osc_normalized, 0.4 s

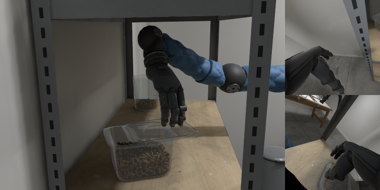R 602 -425 1085, -4 0 -100, 37 93 -1, 54, tips 17 11 124, 27 82 125, 6 81 125, -15 79 121. L 550 -36 1162, 0 0 -100, -100 0 0, 96, tips 17 13 122, 29 -106 123, 6 -107 125, -18 -107 121. Camera 1096 115 1315, -58 -78 -23, -80 60 -2

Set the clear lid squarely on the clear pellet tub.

[-0.360, 0.055, 0.026, -0.026, -0.074, -0.067, -0.30, 0.000, 0.000, 0.000, 0.000, 0.000, 0.000, 0.000, 0.000, 0.000, -0.003, 0.019, 0.000, -0.002, -0.001, -0.001, 0.000, 0.000, 0.000, -1.00, 0.000, 0.000, 0.000, 0.000, 0.000, 0.000, 0.000, 0.000, 0.000, 0.000, 0.000, 0.000]
